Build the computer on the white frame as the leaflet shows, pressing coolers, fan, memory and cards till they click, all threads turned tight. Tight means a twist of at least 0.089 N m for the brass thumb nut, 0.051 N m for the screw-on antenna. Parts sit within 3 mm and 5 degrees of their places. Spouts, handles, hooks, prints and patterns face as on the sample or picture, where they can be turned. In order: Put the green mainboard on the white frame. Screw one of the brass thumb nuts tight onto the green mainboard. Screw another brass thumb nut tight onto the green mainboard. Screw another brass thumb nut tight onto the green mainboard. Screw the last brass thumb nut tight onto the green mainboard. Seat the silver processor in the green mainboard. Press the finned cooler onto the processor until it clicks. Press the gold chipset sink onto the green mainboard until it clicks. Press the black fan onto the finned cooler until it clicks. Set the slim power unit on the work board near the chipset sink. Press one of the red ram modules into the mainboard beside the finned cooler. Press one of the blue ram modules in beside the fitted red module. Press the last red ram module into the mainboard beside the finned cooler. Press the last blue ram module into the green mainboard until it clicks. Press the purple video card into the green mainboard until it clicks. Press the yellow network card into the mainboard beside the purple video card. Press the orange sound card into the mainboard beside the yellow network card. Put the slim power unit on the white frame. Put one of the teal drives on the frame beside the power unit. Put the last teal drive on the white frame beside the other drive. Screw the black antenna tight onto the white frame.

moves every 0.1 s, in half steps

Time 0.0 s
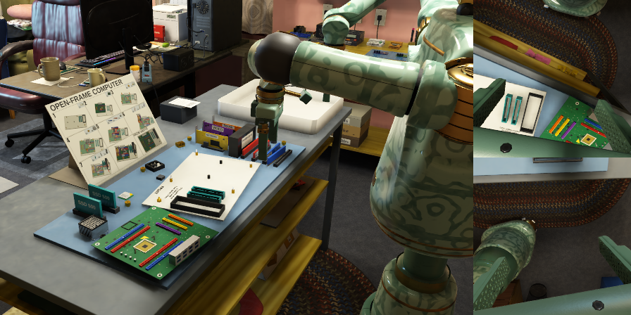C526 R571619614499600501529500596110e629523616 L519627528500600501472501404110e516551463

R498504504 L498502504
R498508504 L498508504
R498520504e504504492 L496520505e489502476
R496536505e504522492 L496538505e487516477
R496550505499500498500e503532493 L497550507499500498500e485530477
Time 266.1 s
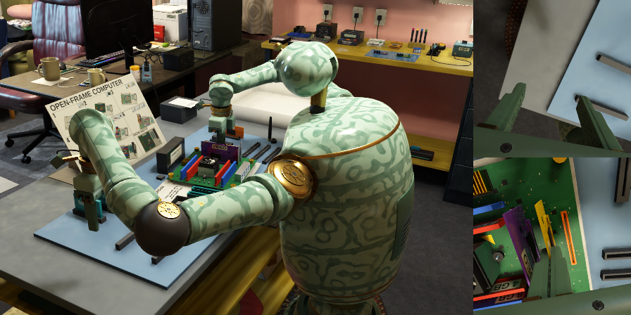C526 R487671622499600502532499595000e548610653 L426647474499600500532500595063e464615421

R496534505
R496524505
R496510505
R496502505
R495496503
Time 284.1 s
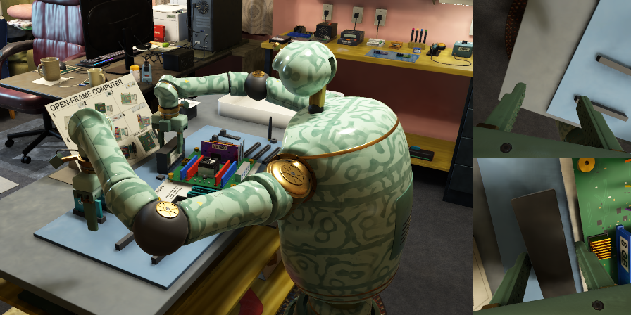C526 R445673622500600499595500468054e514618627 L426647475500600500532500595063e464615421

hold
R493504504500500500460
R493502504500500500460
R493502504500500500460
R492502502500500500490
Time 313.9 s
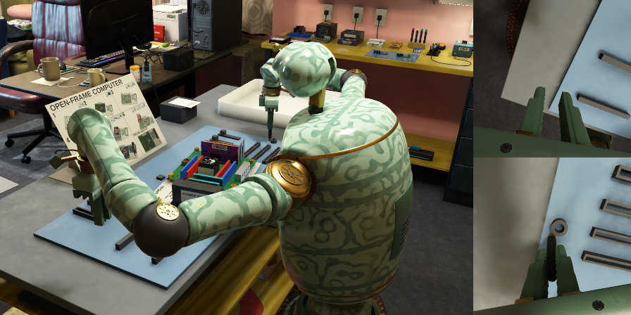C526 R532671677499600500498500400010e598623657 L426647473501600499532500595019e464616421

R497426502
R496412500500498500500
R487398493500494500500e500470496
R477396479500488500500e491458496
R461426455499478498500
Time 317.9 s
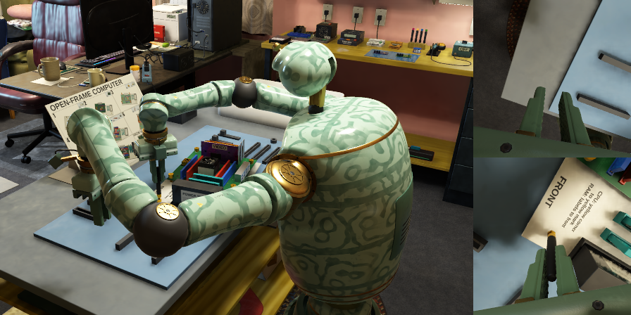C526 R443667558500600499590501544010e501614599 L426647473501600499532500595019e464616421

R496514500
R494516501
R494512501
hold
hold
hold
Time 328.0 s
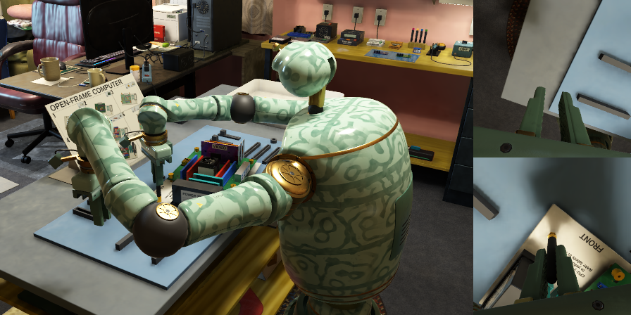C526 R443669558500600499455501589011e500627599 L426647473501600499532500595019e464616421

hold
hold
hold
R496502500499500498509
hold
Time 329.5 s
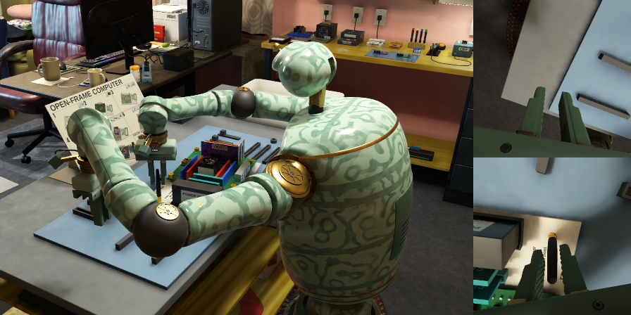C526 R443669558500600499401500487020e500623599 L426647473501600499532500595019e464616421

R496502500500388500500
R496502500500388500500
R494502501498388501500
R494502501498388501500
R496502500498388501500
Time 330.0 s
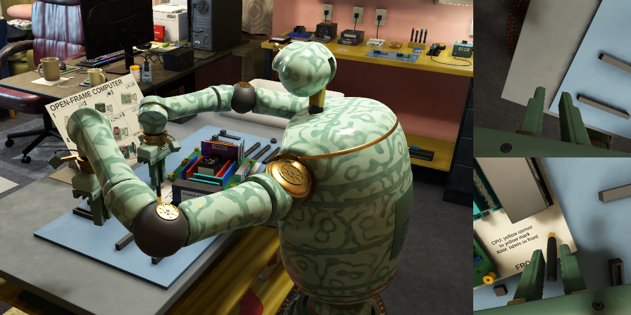C526 R443669558500600499460499408020e501619599 L426647473501600499532500595019e464616421

R496502500500388500500
R494504501500388500500
R494502501498388501500e504484511
R496502500498388501500
R496504500500388500500
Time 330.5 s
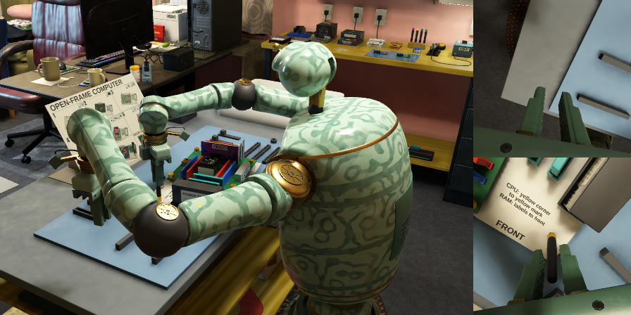C526 R443669558500600499558499418020e501616599 L426647473501600499532500595019e464616421

R494504501500386500500
R494502501500386500500
R496502500500388500500
R496502500500388500500
R494502501499388498500
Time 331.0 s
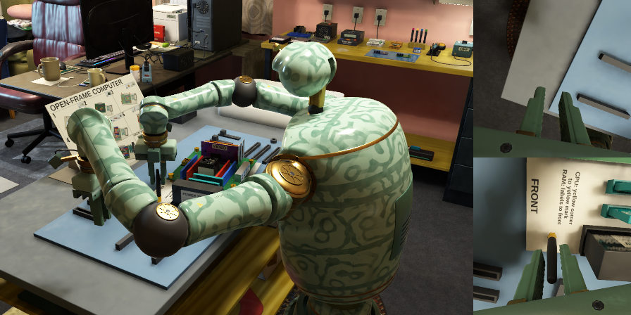C526 R443669558500600500600500508020e501614598 L426647473501600499532500595019e464616421

R494502501499388498500
R496504500498388501500
R496504500498388501500
R496502500500388500500
R494502501500388500500
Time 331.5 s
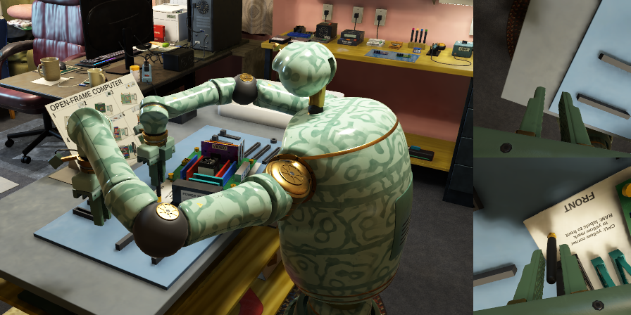C526 R443669558499600499545501589020e502612598 L426647473501600499532500595019e464616421

R496502500499412498500
R494502501499456498500
R494502501500488500500
hold
R496504500500500500488
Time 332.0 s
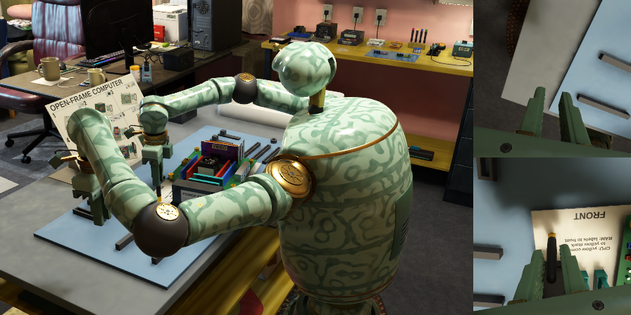C526 R443669558500600499516501599017e502611598 L426647473501600499532500595019e464616421

hold
hold
hold
R496504500500524500500e505492513
R496504500502566499500
R496504500501598497500
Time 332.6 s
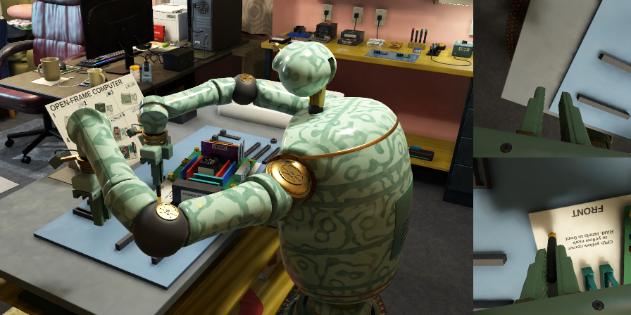C526 R443669558500600499536501593011e501612598 L426647473501600499532500595019e464616421

R496504500499610498500
R496504500500610500500
R496504500500610500500
R496504500499610498500
R496504500499610498500
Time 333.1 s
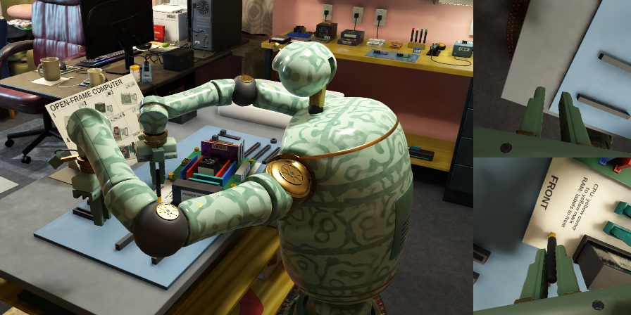C526 R443669558500600499598500520011e501613598 L426647473501600499532500595019e464616421

R496504500500610500500e500500512
R496504500500608500500
R496504500499608498500
R496504500499610498500
R496504500499610498500
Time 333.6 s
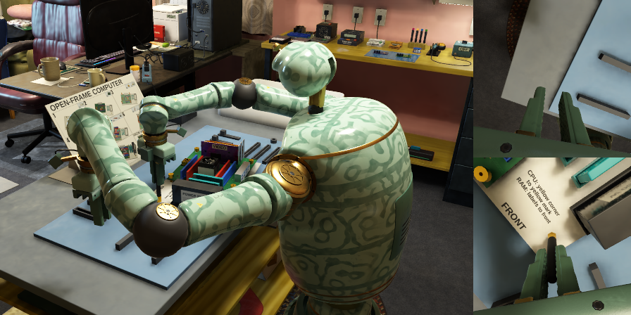C526 R443669558500600499569500428011e501616599 L426647473501600499532500595019e464616421

R496502500499610498500
R496502500502610499500
R496502500502610499500
R496502500499608498500e502506512
R496502500499610498500
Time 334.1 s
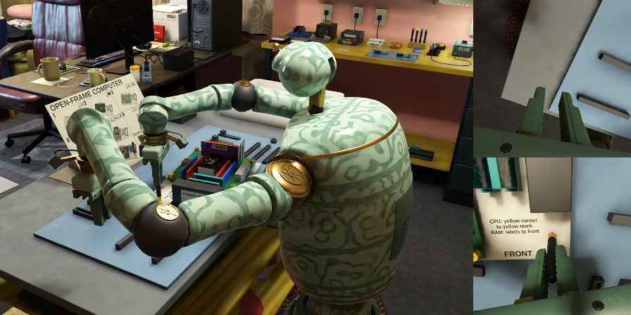C526 R443669558500600499477499403011e501618599 L426647473501600499532500595019e464616421

R496502500500610500500
R496502500500610500500
R496502500499608498500
R496502500499608498500
R496502500502610499500
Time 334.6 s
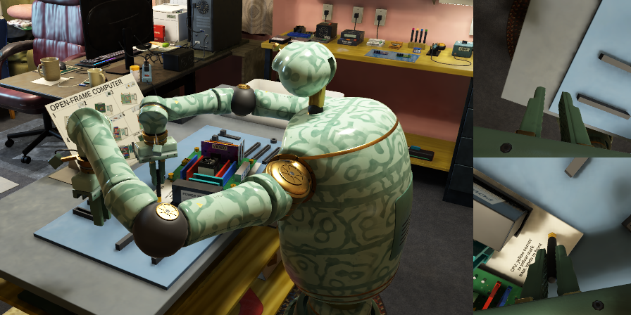C526 R443669558500600499406499467011e501621600 L426647473501600499532500595019e464616421

R496502500502610499500
R496502500499610498500
R496502500499608498500e502514508
R496502500499610498500
R496502500500610500500
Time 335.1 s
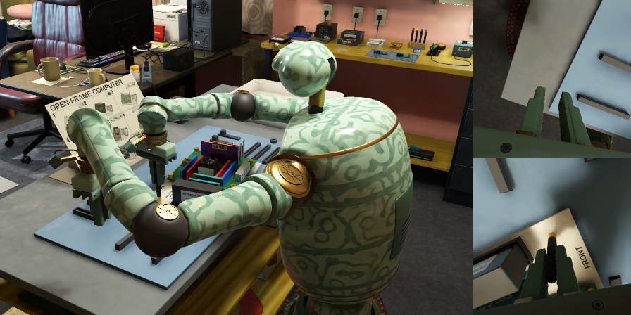C526 R443669558500600499421500562011e500625599 L426647473501600499532500595019e464616421

R496502500500586500500
R496502500499542498500
hold
hold
hold
hold
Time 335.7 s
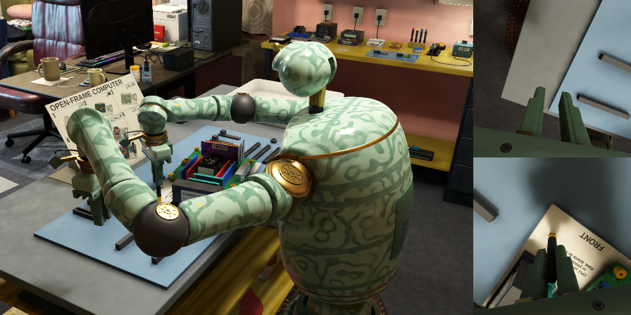C526 R443669558500600499451501587011e500627599 L426647473501600499532500595019e464616421

R497502499500500500500
hold
R496500497
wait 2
R497500499499500498510
hold
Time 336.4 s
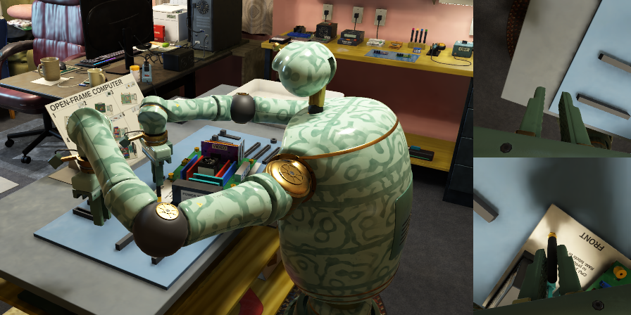C526 R443669558500600499451501587021e500627599 L426647473501600499532500595019e464616421

R496502500
hold
R494504501500476500500
R496502500498432501500
R496502500498402501500
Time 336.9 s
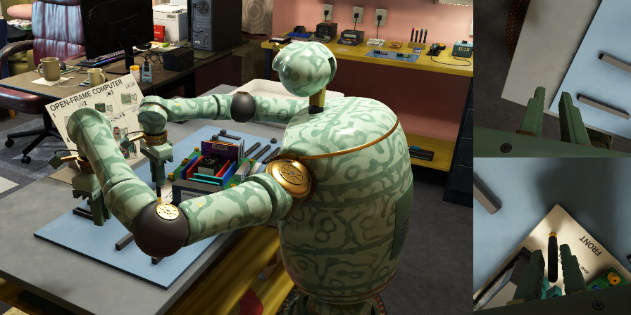C526 R443669558500600499433501574021e500626599 L426647473501600499532500595019e464616421

R494504501500392500500
R494504501500390500500
R496502500500390500500
R496502500498390501500
R494502501498390501500
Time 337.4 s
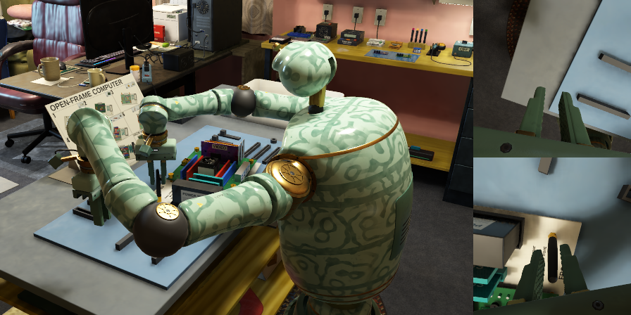C526 R443669558500600499401500484021e501621599 L426647473501600499532500595019e464616421

R494502501500390500500
R496502500500390500500e503482510
R496504500500390500500
R494502501500390500500
R494502501500390500500
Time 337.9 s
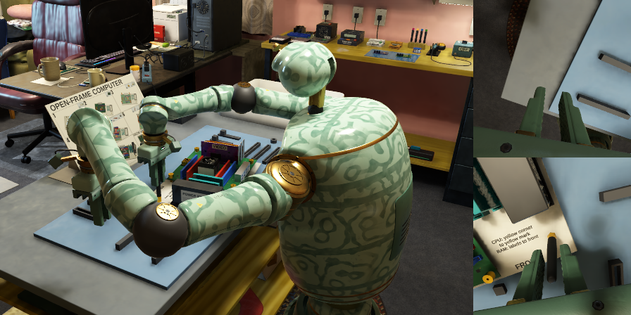C526 R443669558500600500461500408021e501618599 L426647473501600499532500595019e464616421

R496502500497390499500
R496502500497390499500
R494502501498390501500
R496504500500390500500
R496502500500390500500
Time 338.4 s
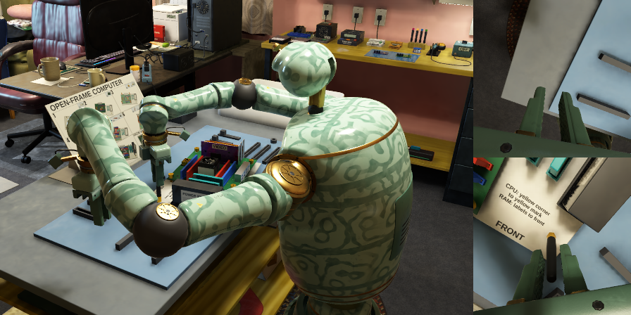C526 R443669558500600499557499418021e501615599 L426647473501600499532500595019e464616421

R494502501500390500500
R494502501498390501500
R494504501498390501500
R496502500500390500500
R496502500500390500500e504484507
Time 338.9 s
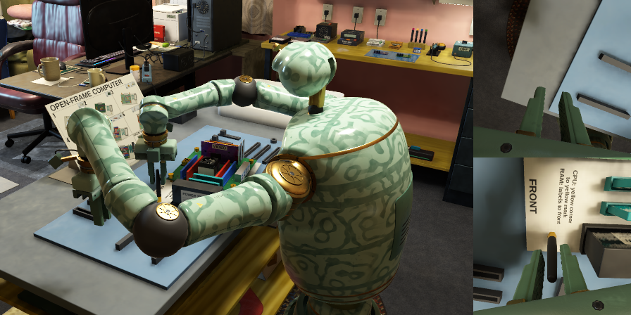C526 R443669558500600499600500504021e501613598 L426647473501600499532500595019e464616421

R496502500500390500500
R494504501499390498500
R494504501500390500500
R496502500500414500500
R496502500500456500500
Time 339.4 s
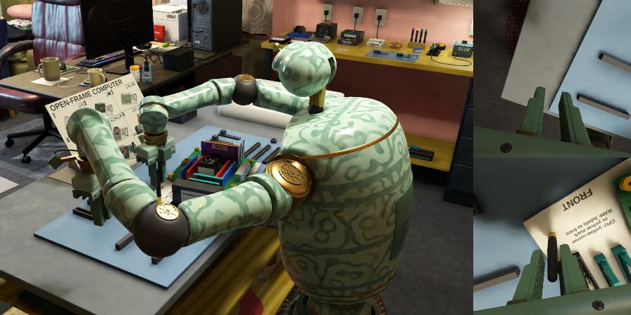C526 R443669558500600499559501580021e502612598 L426647473501600499532500595019e464616421

hold
hold
R496504500499502498488
hold
R494502501
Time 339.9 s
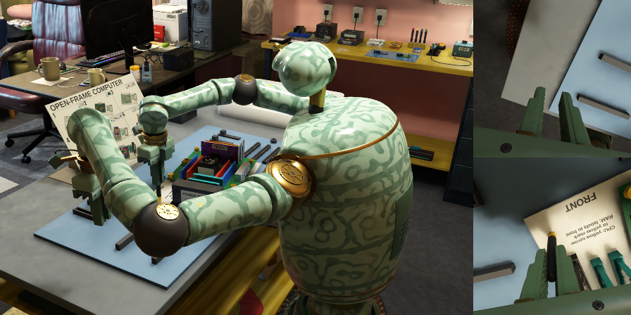C526 R443669558500600499551501586011e501612598 L426647473501600499532500595019e464616421

R494502501500500500500
R494502501500524500500
R494502501500564500497
R494502501500594500500
R494502501502604499500
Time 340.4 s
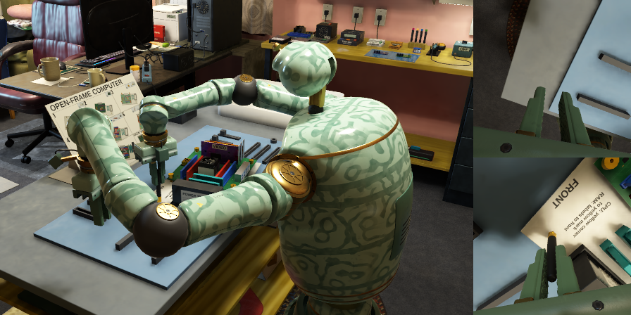C526 R443669558500600499585501552011e501612598 L426647473501600499532500595019e464616421

R494502501502606499500
R496502500500606500500e504498516
R496502500500608500500
R496502500500608500500
R496502500500606500500
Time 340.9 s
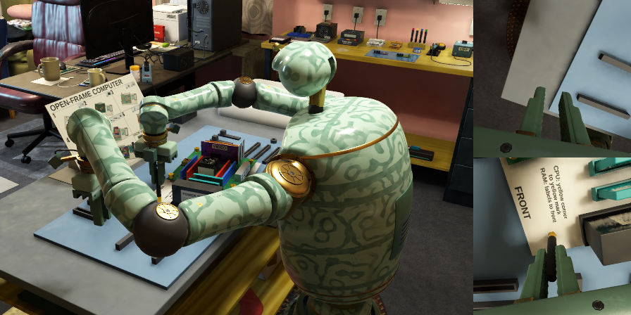C526 R443669558499600499591500458011e501614599 L426647473501600499532500595019e464616421

R496502500499606498500
R496502500499606498500
R496502500501606497500
R496502500501606497500
R497502499500606500500
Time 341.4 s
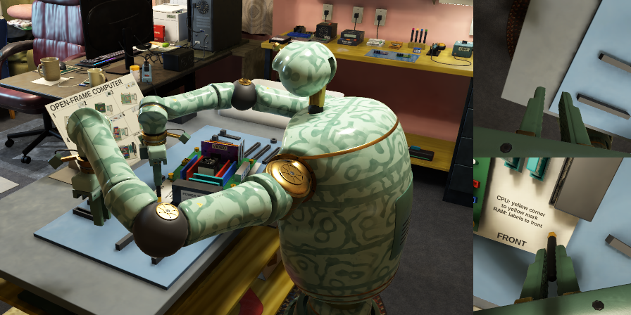C526 R443669558500600499517499401011e501616598 L426647473501600499532500595019e464616421

R497502499500606500500e502506515
R497502499499606498500
R497502499499606498500
R497502499499606498500
R496502497499606498500
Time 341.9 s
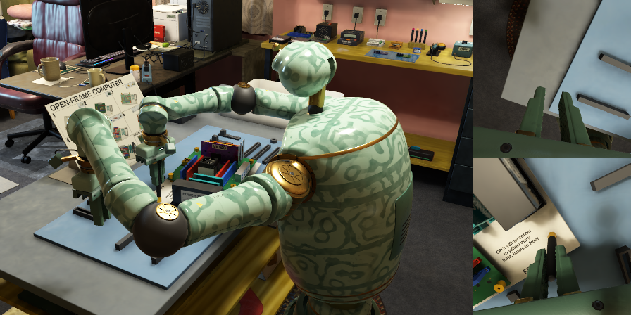C526 R443669558500600499428499430011e501619599 L426647473501600499532500595019e464616421

R496502497499606498500
R496502497500606500500
R496502497500606500500
R496502497499606498500
R496502497499606498500
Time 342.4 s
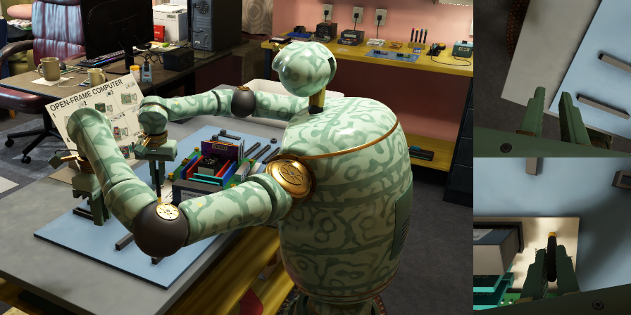C526 R443669558500600499402500520011e501622599 L426647473501600499532500595019e464616421

R496502497499608498500
R496502497500608500500
R497502499500606500500e499514507
R497502499499606498500
R497502499499584498500
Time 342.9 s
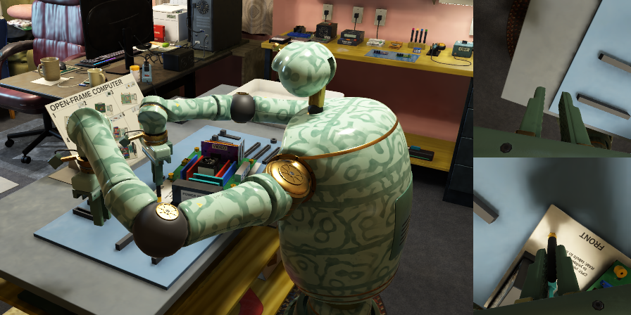C526 R443669558500600499459501591011e500626599 L426647473501600499532500595019e464616421

R497502499499544498500
hold
hold
R496502497500500500510
hold
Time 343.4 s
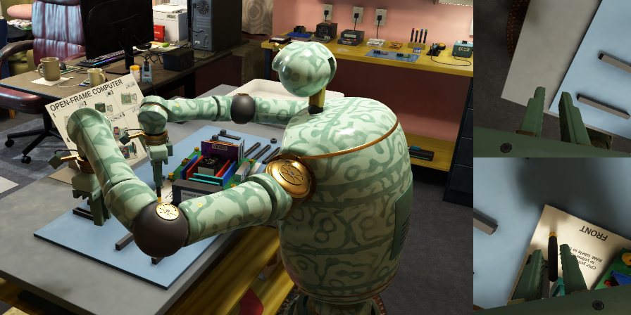C526 R443669558499600499470500595020e500627599 L426647473501600499532500595019e464616421

hold
hold
R496504500499492498500
R496504500499460498500
R494502501500426500500
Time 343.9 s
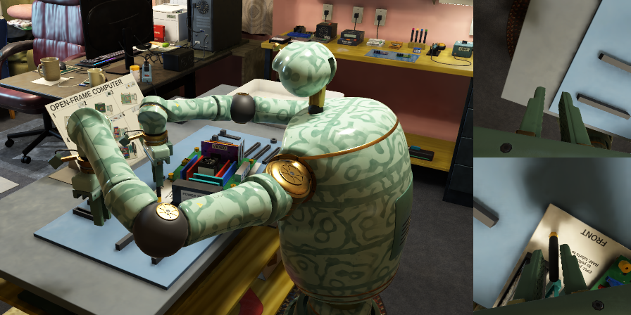C526 R443669558500600499452501588020e500627599 L426647473501600499532500595019e464616421

R495502503500408500500
R496502500500406500500
R496502500498406501500
R496504500498410501500
R495504503500442500500
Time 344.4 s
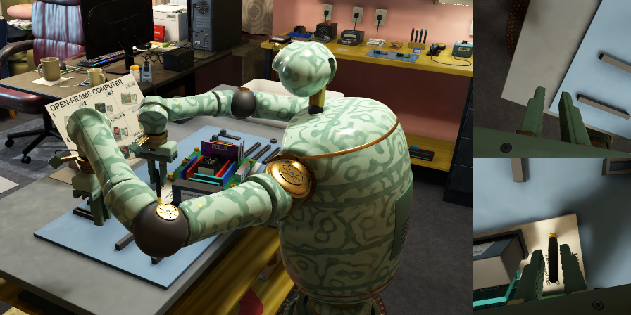C526 R443669558500600499403500525020e501623600 L426647473501600499532500595019e464616421

R494502501
hold
R496502500500500500488
hold
hold
R496504500499502498500
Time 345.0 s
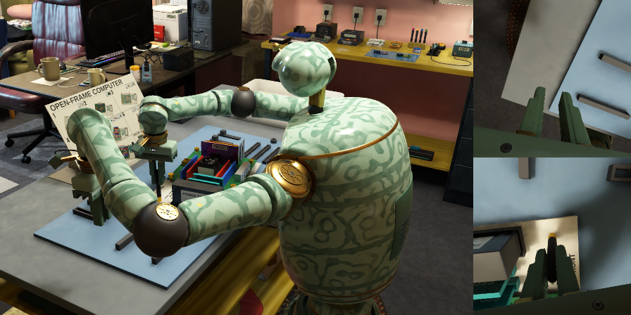C526 R443669558499600499402500521011e500622599 L426647473501600499532500595019e464616421

R496504500499504498497
R496504500500518500500
R496504500500532500500
R497502502499526498500
hold
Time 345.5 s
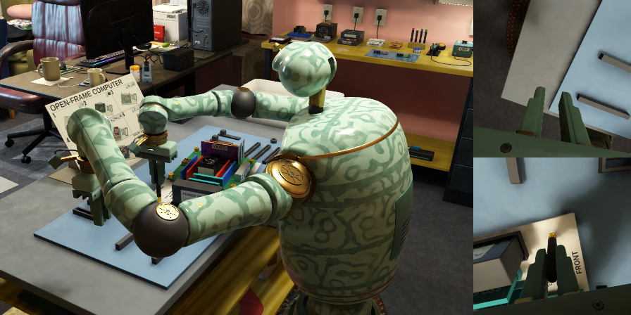C526 R443669558500600499407500536010e500623599 L426647473501600499532500595019e464616421

hold
R496502500500518500500
R496502500500532500500
R496502500501526497500
hold
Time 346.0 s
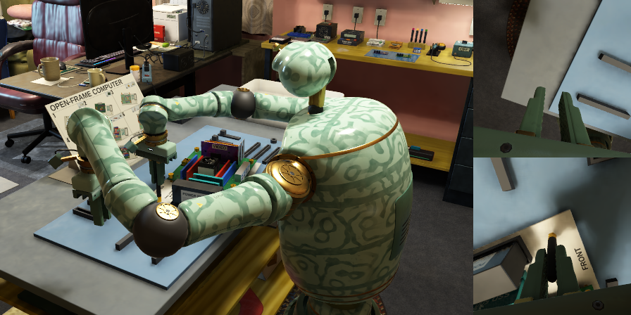C526 R443669558500600499413500550010e500623599 L426647473501600499532500595019e464616421

hold
R497502499500500500511
hold
hold
R494504501
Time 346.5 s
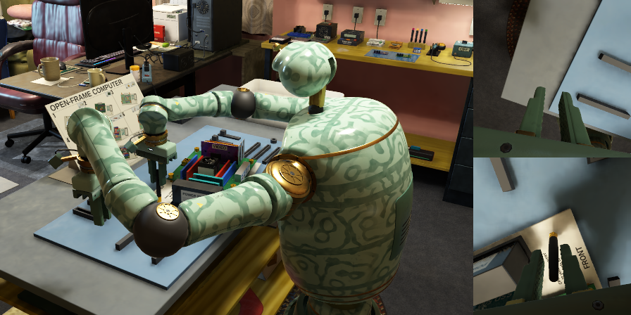C526 R443669558500600499414500551021e500623599 L426647473501600499532500595019e464616421

hold
hold
hold
R496482500
R496458500
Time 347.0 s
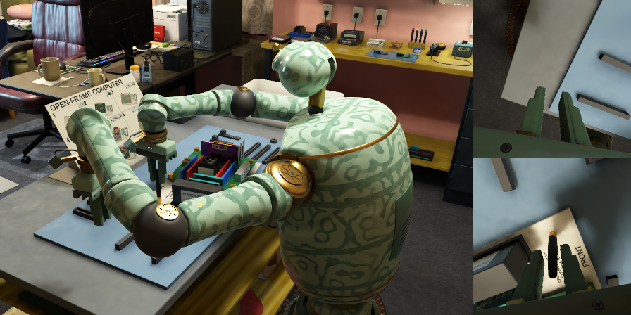C526 R443666558500600499414500551021e500622599 L426647473501600499532500595019e464616421

R496438500
R497430502500500500538
R504440511
R517456527e514470541
R537466553
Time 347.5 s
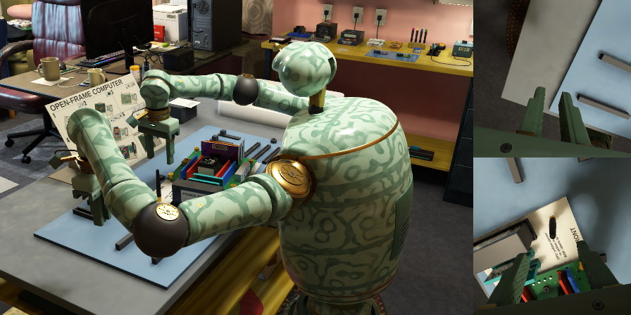C526 R447651562500600499414500550059e502613601 L426647473501600499532500595019e464616421

R556470576
R573474594
R582478601
R585482606
R585484606
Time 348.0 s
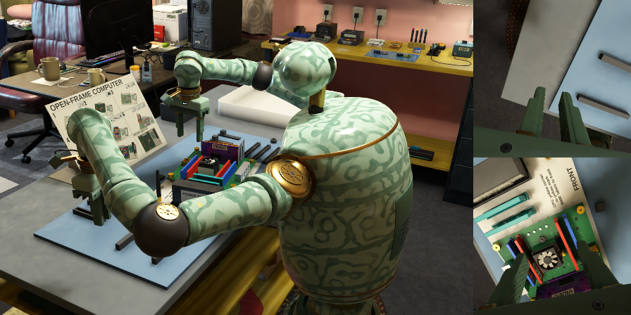C526 R467644587499600500414499551059e517610629 L426647473501600500532500595019e464616421

R585486606
R587488605
R587490605
R585492606
R585494606
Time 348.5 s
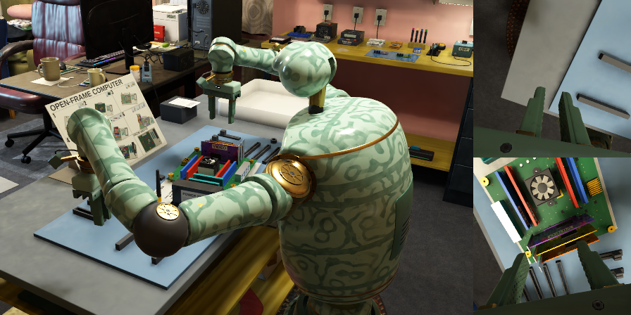C526 R490640614499600500414499551059e543609650 L426647473501600499532500595019e464616421

R585496606
R585500606
R584502604
R580508597
R570514587501500497500
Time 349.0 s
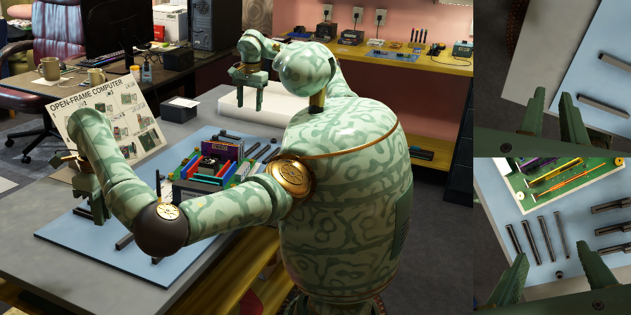C526 R513640640499600500414499551059e573611658 L426646473501600499532500595019e464616421

R551524566
R531528542
R512522521
hold
hold
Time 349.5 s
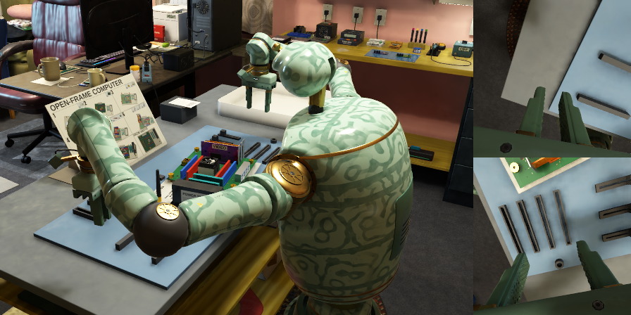C526 R519644648500600500414500551059e583614659 L426647473501600499532500595019e464616421

hold
R497502502500500500540 L497504502500500500540
R497502502500500500540 L497504502500500500540
R498502501500500500539 L497502502500500500540
L497502502500500500540
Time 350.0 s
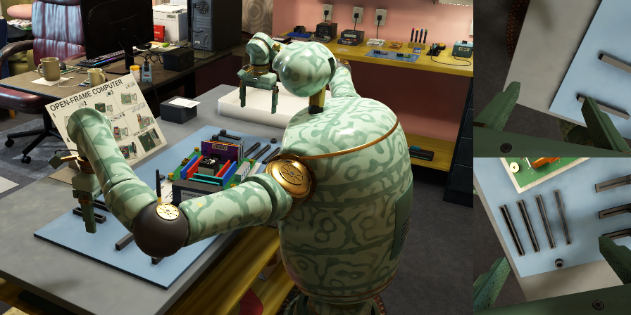C526 R519644648500600500414500551110e583614659 L426647473501600499532500595092e464616421

L497502502500500500533
L498504501
hold
hold
hold
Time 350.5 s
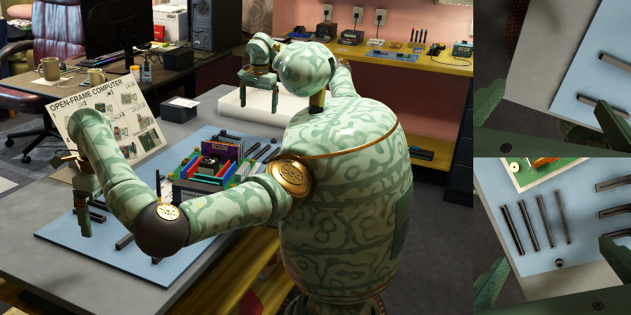C526 R519644648500600500414500551110e583614659 L426647473500600499532500595110e464616421

hold
hold
hold
hold
hold
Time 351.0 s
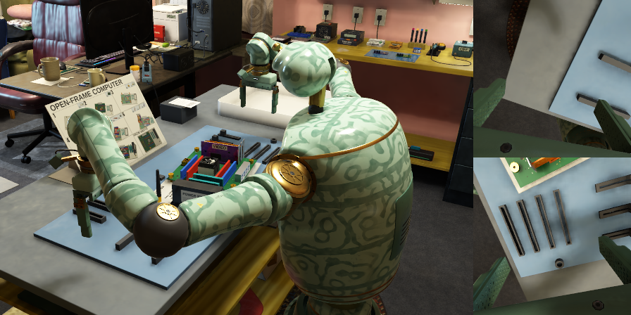C526 R519644648500600500414500551110e583614659 L426647473500600499532500595110e464616421

done
